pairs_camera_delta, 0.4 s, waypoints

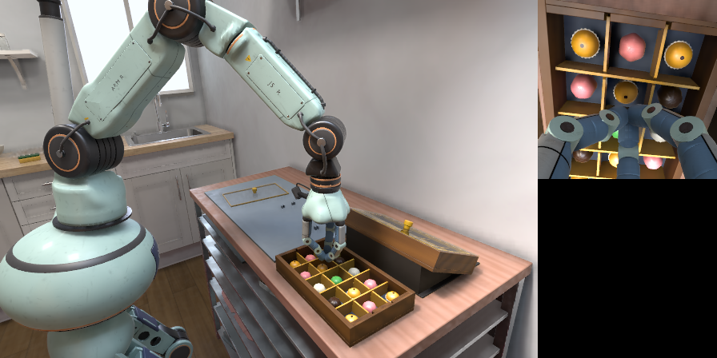R 122 159 632, 7 94 32, 99 -9 6, 0, tips 0 -7 147, 7 4 147, -5 4 148. Base. Camera 425, -8 -94 -32

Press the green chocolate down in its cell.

position x=+5 y=+4 z=-13 rotation rx=-1.2 ry=-15.7 rz=-5.3 thumb thumb_x=+0 thumb_y=+4 thumb_z=-2 index index_x=-6 index_y=-3 index_z=-2 middle middle_x=+6 middle_y=-4 middle_z=-3
